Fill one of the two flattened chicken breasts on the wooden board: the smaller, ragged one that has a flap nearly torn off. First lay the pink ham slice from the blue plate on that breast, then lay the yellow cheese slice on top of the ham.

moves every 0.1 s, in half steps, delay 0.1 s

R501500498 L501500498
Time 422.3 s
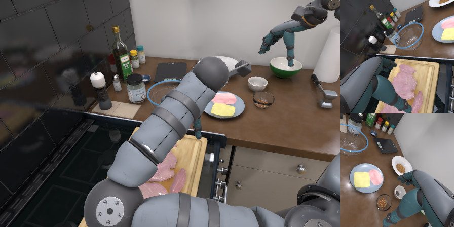C540 R584584418500600500452500588096t515488623i521606624m504606625r487607622l472604602e650573382 L504597355500600500548500412096t515512623i521394624m504394625r487393622l472396602e476573285

Rm500498500
Ri498500500m500481499r500489501l500498501
Ri496500500m500456485r500458494l502476507
Ri495500500m502445462r502437467l506446496
Rm502459456r503449447l507439468
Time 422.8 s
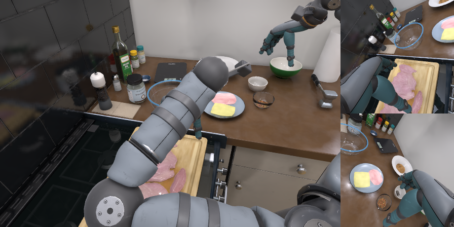C540 R584585418500600500452500588086t515488623i518605624m504572617r487577620l473589608e650573382 L504597356500600500548500412096t515512623i521394624m504394625r487393622l472396602e476573285

Ri498500500m502482469r502477457l505461455
Rl501489465
Rm500499494r500500496l500500486
Ri500499500m500500495r500501495l500501493
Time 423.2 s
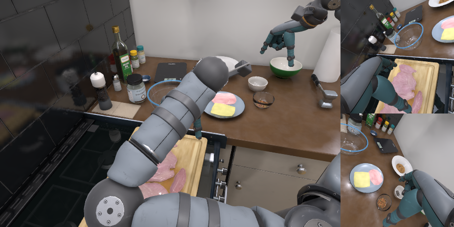C540 R584585418500600500452500588072t515488623i516605624m506543579r490540571l478538564e650573382 L504597355500600500548500412096t515512623i521394624m504394625r487393622l472396602e476573285

R496504501t500506501i500494501 L495496495
R491512506500498500500t500511501i500489501 L487492491
R487522512t500512501i500486498r500500499 L481488484
R481530515502496499500t500511499i499486492 L476486482
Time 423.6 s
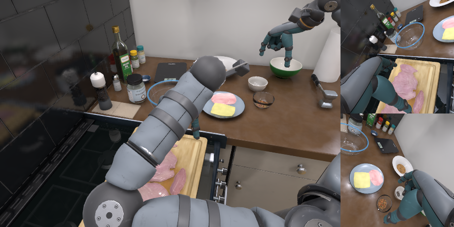C540 R583587420500600500451500587059t515496624i516596625m506544574r490541566l478539559e650574382 L502596354500600500548500412096t515512623i521394624m504394625r487393622l472396602e476573284

R477536521t500511494i500486485 L470484481
R476542525501496502500t500513485i501488485 L465482478
R472546526501494502500t500511484i501490491 L462480475
R470548527502494501500t501509488i501497497 L460478474
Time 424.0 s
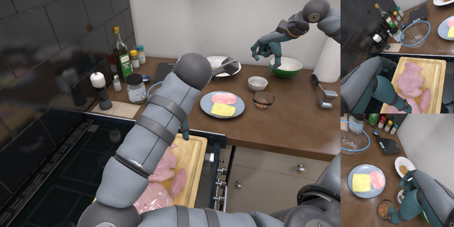C540 R578595425500600500448500585033t516512615i516577609m506544574r490540566l478539559e647577384 L495592350500600500548500412096t515512623i521394624m504394625r487393622l472396602e475574278

R470552527502492501500t500504495i500496500 L457478472
R472554528501492502500t500503498 L455476471
R474554528500494500500t500502500i500499500 L455476471
R474554526502496499500t501507499i501495498m500500499r500500499l501500499 L457476472
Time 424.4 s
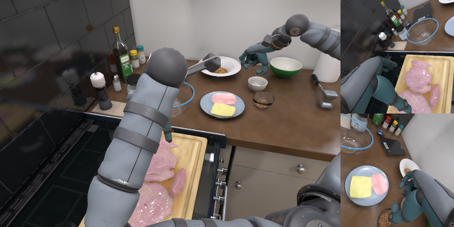C540 R571607432499600500443499582024t516519606i517572608m506544574r490540566l478539559e644582386 L485587345500600500548500412096t515512623i521394624m504394625r487393622l472396602e475576272

R475554523t500502500i500499500m501500500r501500500l501500500 L460478476
R479552520502498501500t500502499i500497499r500500499 L465480477
R484546517501496502500t501507498i501493498m500500498r500500497l500501498 L469482479
R487538514t501500500i500501500m499500500r499500500l500500501 L474484482
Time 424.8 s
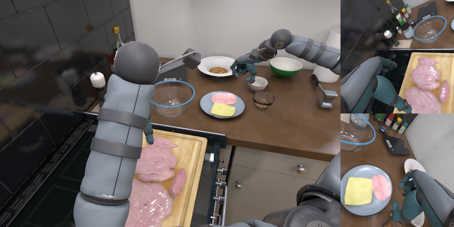C540 R565619438499600501441499581019t516522606i517569607m507543574r490540566l479539559e639587387 L476583340500600500548500412096t515512623i521394624m504394625r487393622l472396602e476576268

R489532511502498501500r500500501l500500501 L479488485
R492526508 L484490488
R497516503500498500500m500500501 L492492492
L499496496
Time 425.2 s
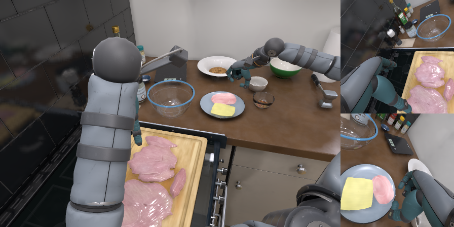C540 R563626441499600502440498580020t517522606i517571607m506543574r490540566l479539559e637590388 L471580337500600500548500412096t515512623i521394624m504394625r487393622l472396602e476577266

R502500499
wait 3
R503498497
L506498498
R503496497
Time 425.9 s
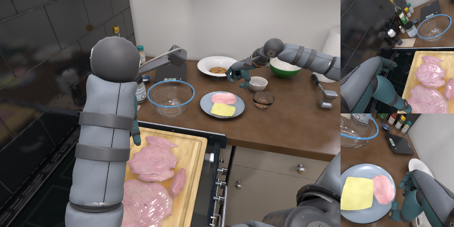C540 R563626441499600501440498580020t517522606i517571607m506543574r490540566l479539560e636590388 L471580337500600500548500412096t515512623i521394624m504394625r487393622l472396602e476576266

R503498497
hold
hold
R499516496
R496536495
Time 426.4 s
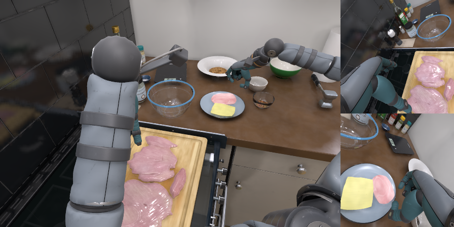C540 R563626441499600501440498580020t517522606i517571607m506543574r490540566l479539560e636590388 L471580337500600500548500412096t515512623i521394624m504394625r487393622l472396602e476576266

R494554493
R494564491
R494564493
R496556495
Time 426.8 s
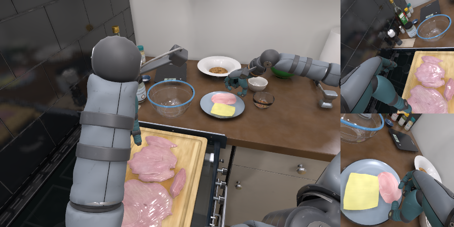C540 R561637439499600501440499580020t517522606i517571607m506543574r490540566l479539560e636595388 L471580337500600500548500412096t515512623i521394624m504394625r487393622l472396602e476576266

R501544498
R504530499
R501514498
R501504498
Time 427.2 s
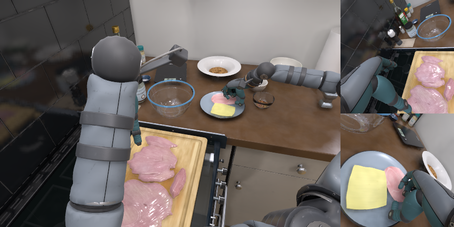C540 R561648439499600501440498580020t517522606i517571607m506543574r490540566l479539560e636599387 L471580337500600500548500412096t515512623i521394624m504394625r487393622l472396602e476576266

hold
hold
R504500499
R504502499
R502504499
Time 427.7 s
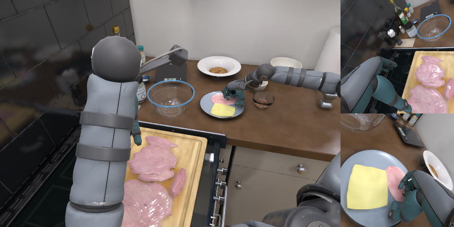C540 R561648439499600501440498580020t517522606i517571607m506543574r490540566l479539560e636599387 L471580337500600500548500412096t515512623i521394624m504394625r487393622l472396602e476576266

R501504498
R501504498
hold
R503506497t499500500
hold
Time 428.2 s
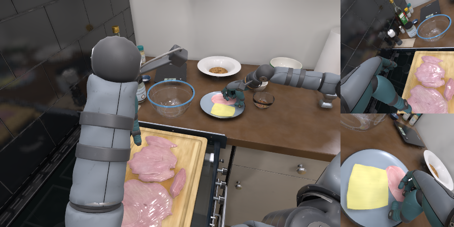C540 R560649439499600501440498580020t517522606i517571607m506543574r490540566l479539560e636600387 L471580337500600500548500412096t515512623i521394624m504394625r487393622l472396602e476576266

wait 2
Rt500503500i500498500
R504504499t501505500i501495500
hold
Ri500495500
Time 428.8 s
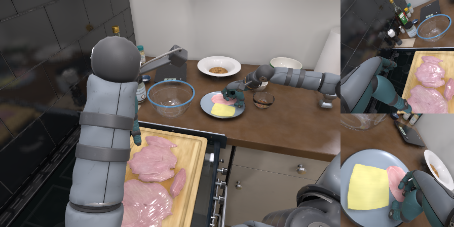C540 R560650439499600501440499580017t517524606i517569607m506543574r490540566l479539560e635600387 L471580337500600500548500412096t515512623i521394624m504394625r487393622l472396602e476576266

Rt500502500i500496500
Ri500496501
Rt500502500i500496501
Rt500503500i500496501
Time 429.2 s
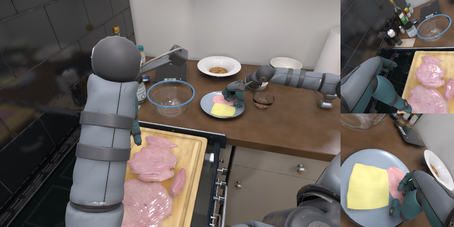C540 R560650439499600501440498580011t517528606i518564607m506543574r490540566l479539560e636600387 L471580337500600500548500412096t515512623i521394624m504394625r487393622l472396602e476576266

R504504499t500504500i500495500
Rt500504500i500495500
R503504497500500500500t500504500i500496500
Ri500496501
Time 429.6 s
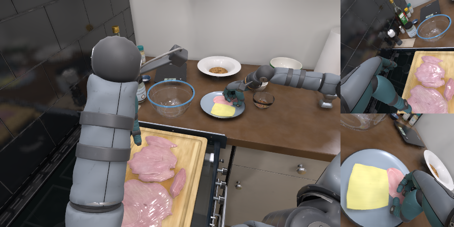C540 R560650439499600502440498580004t517532606i518558607m506543574r490540566l479539560e636600387 L471580337500600500548500412096t515512623i521394624m504394625r487393622l472396602e476576266

Rt500503500i500496501
Rt500503500i500496500
Rt500503500i500496500
Rt500503500i501496500
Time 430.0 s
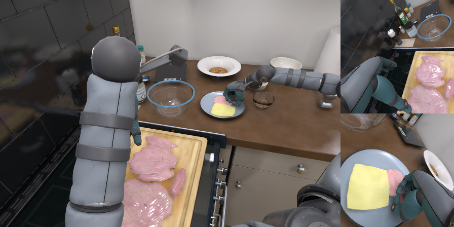C540 R560650439499600502440498580000t518536606i519554607m506543574r490540566l479539560e636600387 L471580337500600500548500412096t515512623i521394624m504394625r487393622l472396602e476576266

Rt500503500i501496500
Rt500504500i501496500
Rt500504500
Rt500504500
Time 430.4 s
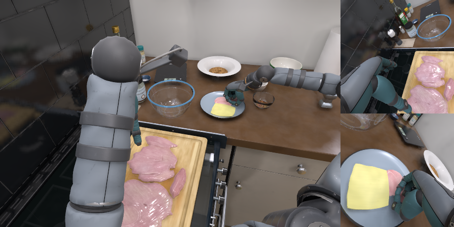C540 R560650439499600502440498580000t518539606i520549607m506543574r490540566l479539560e636600387 L471580337500600500548500412096t515512623i521394624m504394625r487393622l472396602e476576266

Rt500504500i500498499
Rt500505500
R502504499
hold
Rt500505499
hold
R504504499t500505499i500499499
hold
R504502499t501501499
Rt501503497i501495497m500500498r500500499l500500499
Rt501504497m500500497r500500497l501500497
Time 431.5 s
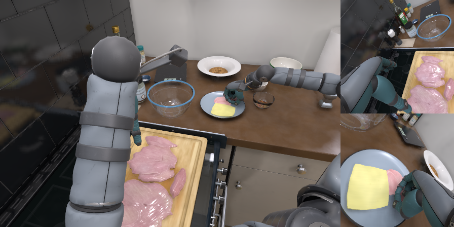C540 R560649439499600502440498580000t517542607i519552608m506543574r490540566l479539560e636600387 L471580337500600500548500412096t515512623i521394624m504394625r487393622l472396602e476576266

R503502497m500500497
Rm500500497r500500497l501500497
Rm500500497r500500497l500500498
Rm500500497l500500498
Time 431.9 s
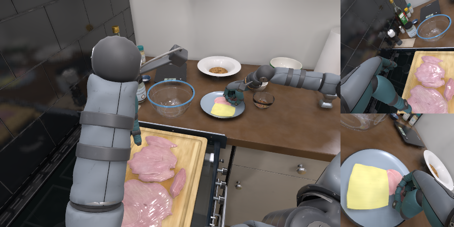C540 R560649439499600502440498580000t517542607i520552608m506544571r490540563l479539556e636600387 L471580337500600500548500412096t515512623i521394624m504394625r487393622l472396602e476576266

R502498499m500500497r500500497l500500498
R502488499m500500497l500501498
R501478498m500500497r500501498
R501466498m500501498l500501499
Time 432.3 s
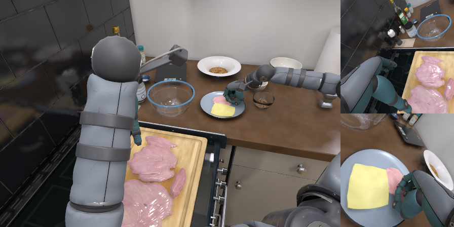C540 R560648439499600501440498580000t517542607i520552608m506544566r490540559l479540554e636599387 L471580337500600500548500412096t515512623i521394624m504394625r487393622l472396602e476576266

R502462499m500501498r500501499l500501499
R501462498r499501499l500501499
R503466497
R504480499r500501499
